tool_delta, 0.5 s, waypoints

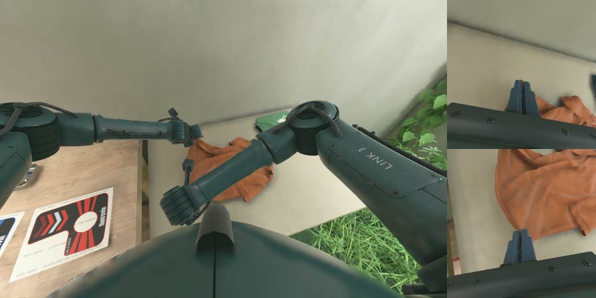R -88 501 261, 0 83 56, 97 -12 19, 3. L -132 501 522, 3 74 67, 97 -20 17, 4. Base. Head -2 48. Camera 598, 0 74 67, 100 0 0

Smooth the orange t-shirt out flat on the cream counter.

R494536446501500499498 L528539470497502495502 E500499
